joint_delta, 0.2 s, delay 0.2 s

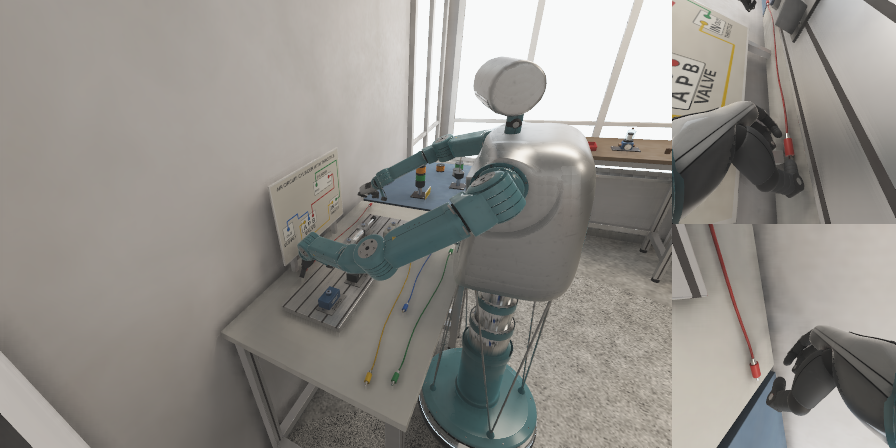R joints 75 35 -99 62 24 -51 40, 651 -388 900, 12 -63 -77, 98 18 0, 13, tips 17 27 106, 18 66 108, 6 44 75. L joints 58 26 -61 51 76 -36 -63, 653 214 859, 38 18 -91, -43 90 0, 26, tips 16 -18 107, 16 -75 107, 6 -44 74. Torso joints 372. Base. Camera 14 938 1589, 47 -73 -49, -86 -50 -9

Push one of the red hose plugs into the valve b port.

R500499500499500501500499t500500500i500500500m500500500 L497477509454519510456500t500500500i500500500m500501500
